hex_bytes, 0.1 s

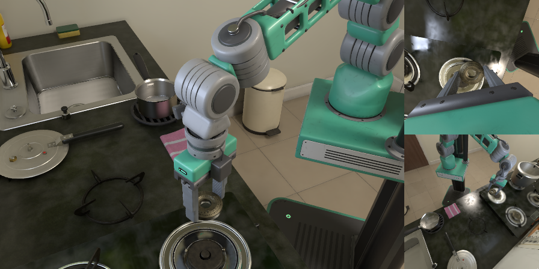R 6 556 461, 0 100 1, 68 0 74, 65. Camera 736, 0 64 77, 100 0 0

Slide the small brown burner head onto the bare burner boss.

7867727F48008008007FF
